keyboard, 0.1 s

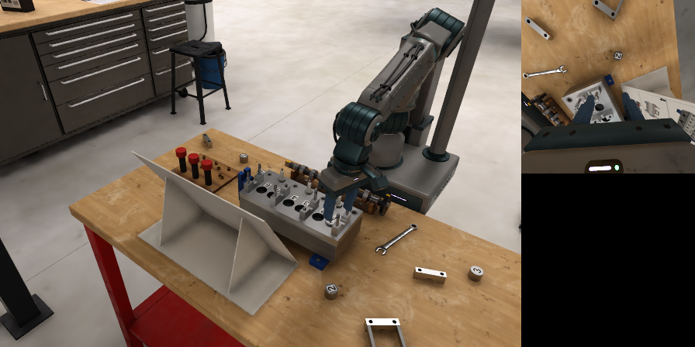R 175 571 660, -5 100 5, -83 -1 -55, 51. Base. Camera 783, 0 58 81, 100 0 0

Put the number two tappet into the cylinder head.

> a1 f7 s17 k1 e4
